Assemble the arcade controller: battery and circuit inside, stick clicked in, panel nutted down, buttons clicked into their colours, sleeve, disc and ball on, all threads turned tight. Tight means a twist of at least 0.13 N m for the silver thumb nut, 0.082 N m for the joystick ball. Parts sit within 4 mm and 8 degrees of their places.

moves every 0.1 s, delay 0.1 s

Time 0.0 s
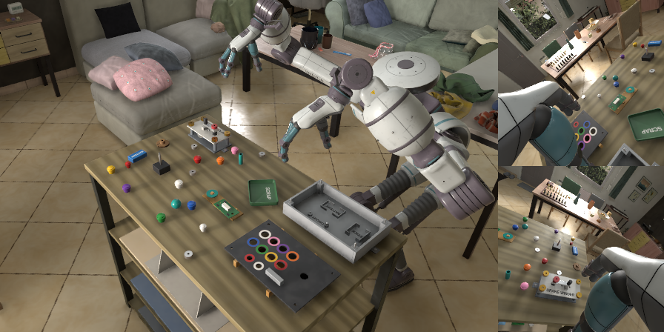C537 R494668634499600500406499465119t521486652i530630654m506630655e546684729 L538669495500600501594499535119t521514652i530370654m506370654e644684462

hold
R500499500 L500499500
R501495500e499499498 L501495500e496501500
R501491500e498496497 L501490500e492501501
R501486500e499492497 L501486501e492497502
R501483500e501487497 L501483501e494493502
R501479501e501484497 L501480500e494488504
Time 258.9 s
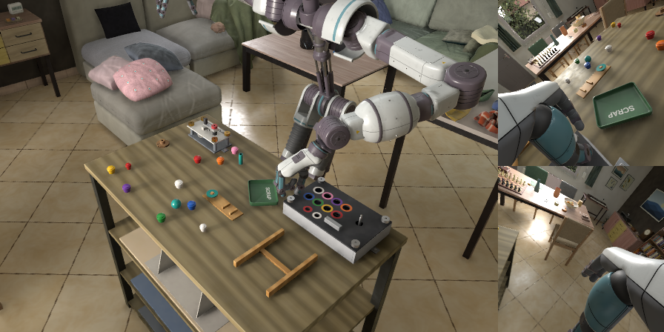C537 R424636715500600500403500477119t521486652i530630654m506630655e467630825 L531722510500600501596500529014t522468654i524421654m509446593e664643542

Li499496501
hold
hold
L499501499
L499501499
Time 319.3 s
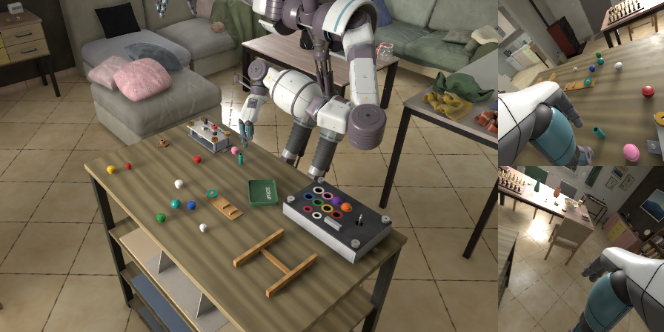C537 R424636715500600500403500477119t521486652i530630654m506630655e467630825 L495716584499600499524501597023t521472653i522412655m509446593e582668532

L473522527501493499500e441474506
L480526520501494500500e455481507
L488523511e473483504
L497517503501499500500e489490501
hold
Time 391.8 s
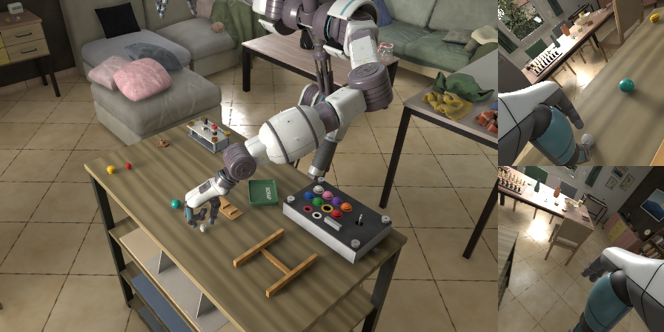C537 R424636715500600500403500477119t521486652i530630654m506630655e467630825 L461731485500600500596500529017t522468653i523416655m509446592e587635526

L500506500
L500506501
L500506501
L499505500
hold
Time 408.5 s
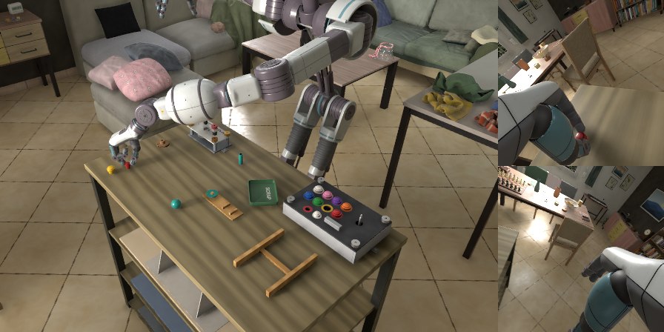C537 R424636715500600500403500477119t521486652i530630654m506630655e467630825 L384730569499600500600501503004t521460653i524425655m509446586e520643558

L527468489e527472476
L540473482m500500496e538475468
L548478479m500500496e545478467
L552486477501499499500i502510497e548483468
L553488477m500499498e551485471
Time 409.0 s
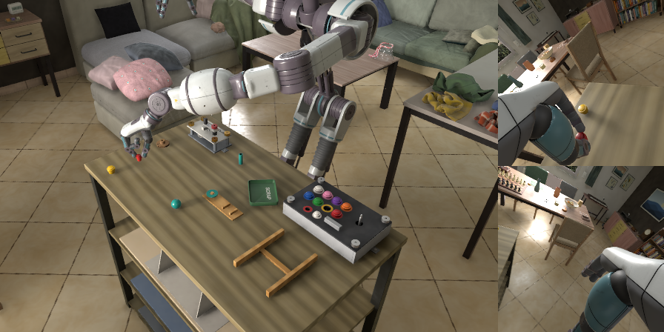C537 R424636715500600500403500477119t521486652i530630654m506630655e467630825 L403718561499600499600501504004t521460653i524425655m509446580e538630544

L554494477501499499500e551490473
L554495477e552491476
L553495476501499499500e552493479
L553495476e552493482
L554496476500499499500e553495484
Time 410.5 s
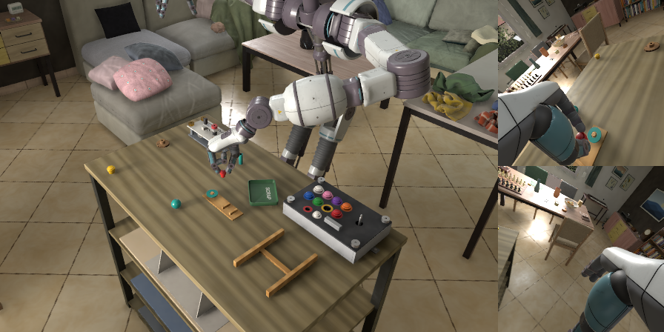C537 R424636715500600500403500477119t521486652i530630654m506630655e467630825 L479711526499600499600501509004t521460653i524425655m509445579e613625526

L552494476500499500500e552503511
L552497477e548506512
L552496477500499499500e547505514
L553497477
L552496476
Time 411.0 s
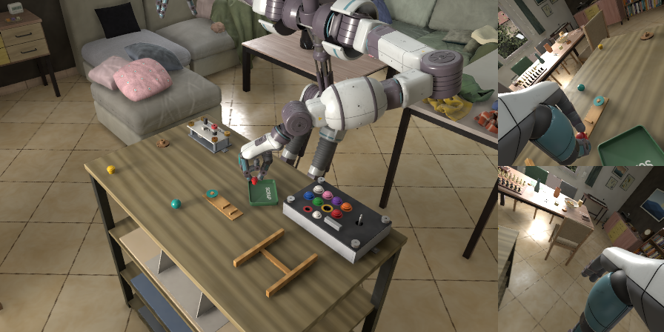C537 R424636715500600500403500477119t521486652i530630654m506630655e467630825 L508709513499600500599501511005t522460653i524425655m509444578e644628532

L553498477501499500500
L553501477
L553504477
L551508477500499499500
L545516480
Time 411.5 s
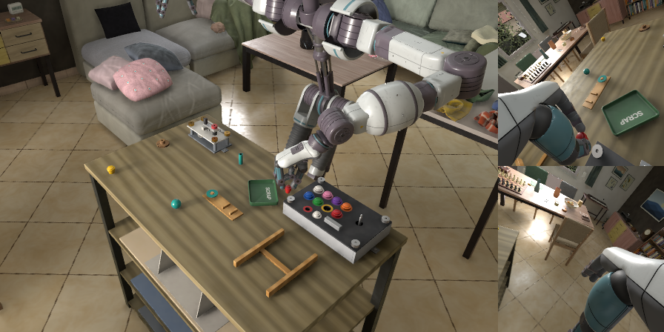C537 R424636715500600500403500477119t521486652i530630654m506630655e467630825 L534710501499600500599501512005t522460653i524425655m509444578e664633542

L537522483
L523525490t500489497
L510522495
L501514499
hold
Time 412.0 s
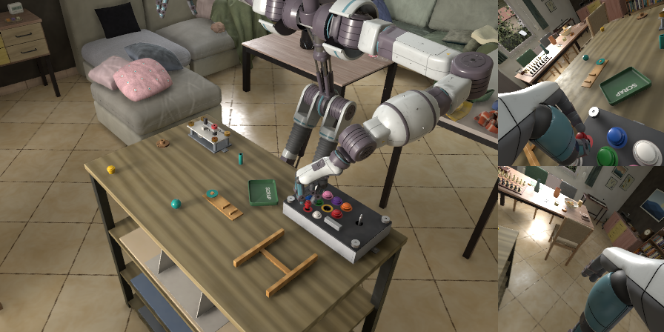C537 R424636715500600500403500477119t521486652i530630654m506630655e467630825 L545720496500600500599500513005t521460653i524425655m509444578e669635545

hold
hold
L501500500
hold
L501500500
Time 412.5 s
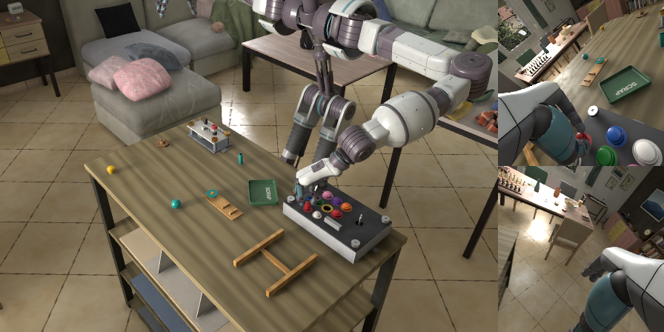C537 R424636715500600500403500477119t521486652i530630654m506630655e467630825 L545720496500600500599500513005t521460653i524425655m509444578e669635545

L501501500
L501503500
L501506500
L500508500
L500507500
Lt502490497
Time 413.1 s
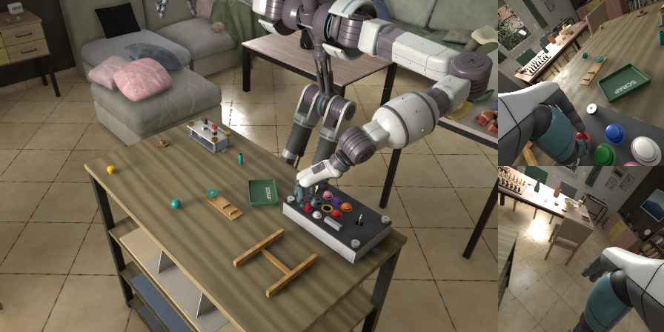C537 R424636715500600500403500477119t521486652i530630654m506630655e467630825 L545722496500600500599500513005t521460653i524425655m509444578e668635545

hold
hold
Lt501495499i501505499
Lt499500500i500501500
Lt500501500i500499500
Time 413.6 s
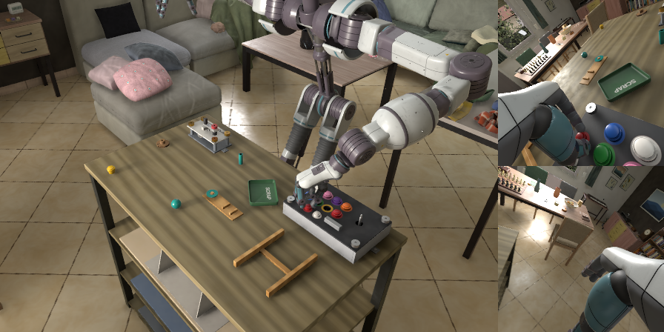C537 R424636715500600500403500477119t521486652i530630654m506630655e467630825 L545722496500600500599500513005t521460653i524425655m509444578e668635545

hold
Lt500501500i500499500
Li500498500
Lt500504500i499495500
hold
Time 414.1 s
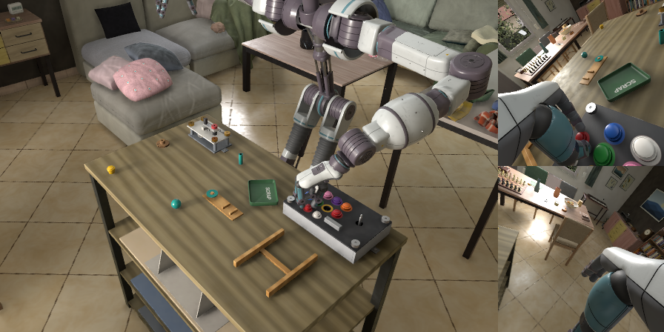C537 R424636715500600500403500477119t521486652i530630654m506630655e467630825 L545722496500600500599500513008t521462653i524423655m509444578e668635545

L500500500t500504500i499495500
Lt500503500
L500496500
L500488500t501500500
L500485500t500499500i500501500m500501504
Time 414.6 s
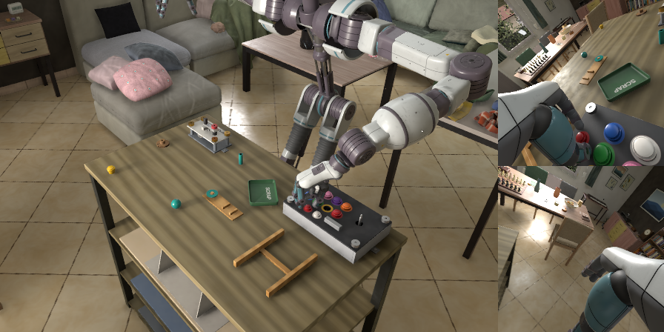C537 R424636715500600500403500477119t521486652i530630654m506630655e467630825 L545722496500600500599500513015t521466653i523418655m509444578e669635545

L500490500t500499500m500502509
Lm500501510
Lm500500508
Lm500500506
Lt500499500m500500505
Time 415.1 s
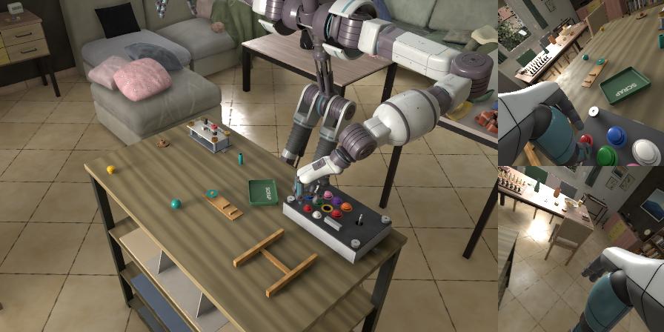C537 R424636715500600500403500477119t521486652i530630654m506630655e467630825 L545718496500600500599500513013t521465653i523419655m509446589e669635545

L499500497500499499500t500496500i500504500
L499500495
L499501495t500496500i500504500
Lt500497500i500504500
Lt500497500i500504500
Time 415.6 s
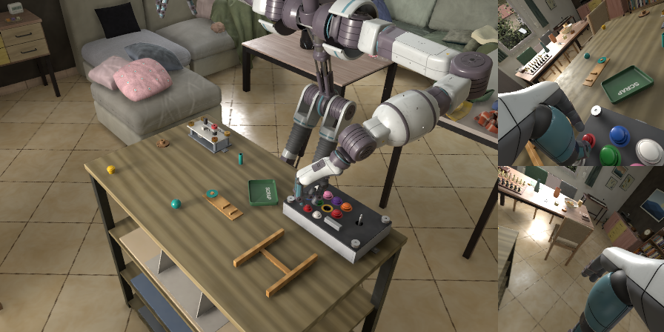C537 R424636715500600500403500477119t521486652i530630654m506630655e467630825 L545718494501600500599499514007t521461653i523423655m509446593e668635545

Lt500497500i501504500
Lt500497500i501504500
L500501500t500497500i501504500
L500503500t500497500
L500506500t500497499i500503499m500500499
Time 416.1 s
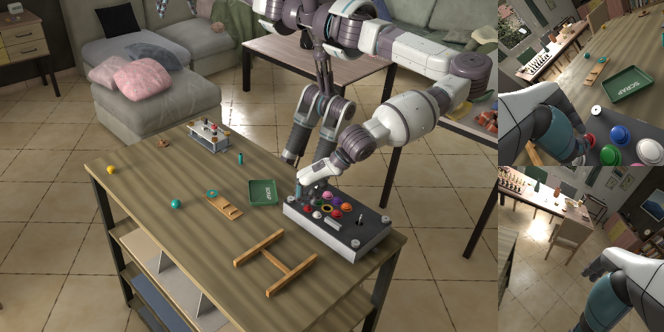C537 R424636715500600500403500477119t521486652i530630654m506630655e467630825 L545719494501600500599499514000t522457653i525429655m509446593e668635545

L500509500t501488496i502513495m500500497
L500510500t500499500i500499500m499500500
L500511500t500495499i500505499m500500499
L501514500t500498500i500501500m500500498
L501515500501500500500i500502499
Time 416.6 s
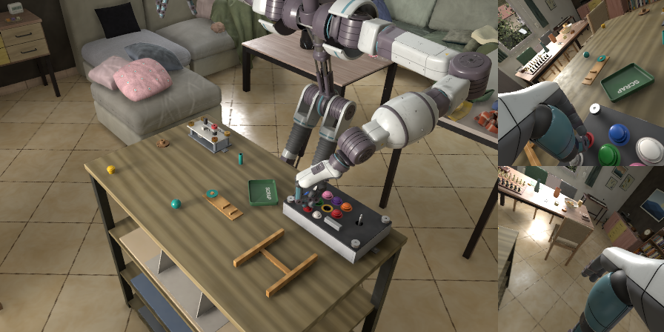C537 R424636716500600500403500477119t521486652i530630654m506630655e467630825 L545721494500600500599500513000t521453652i525433654m508446592e667635544

L502514500i500501500m500500498
L502506499m500500498
L501499499
L501498499
Lt501496499i501503499
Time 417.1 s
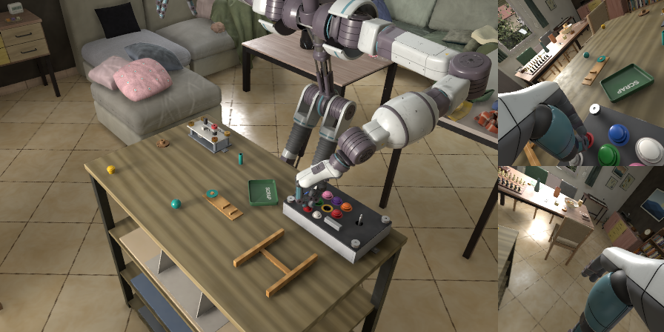C537 R424637715500600500403500477119t521486652i530630654m506630655e467630825 L545720494500600501599500513000t521453652i525433654m509446588e668635544

Lt501495499i501504499m500500498
Lt501495498i501505498m500500497
Lt501495498i501506498m500500496
Lt501494498i501506498m500500496
L500500500m500500496
